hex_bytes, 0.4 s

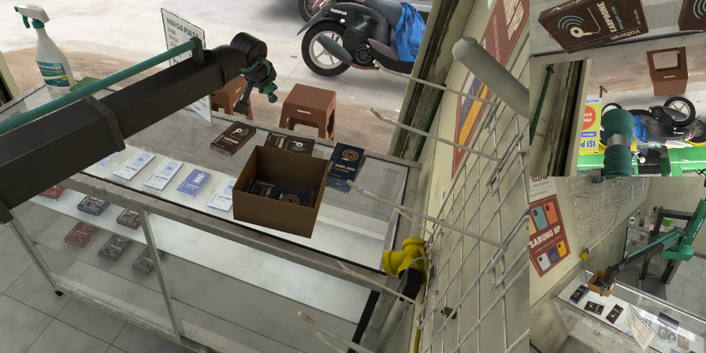R 32 534 870, 31 85 41, -91 15 39, 40. Camera 1607, 1 68 73, 100 -2 0

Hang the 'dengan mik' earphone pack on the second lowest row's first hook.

8026A794E7B48E017F000
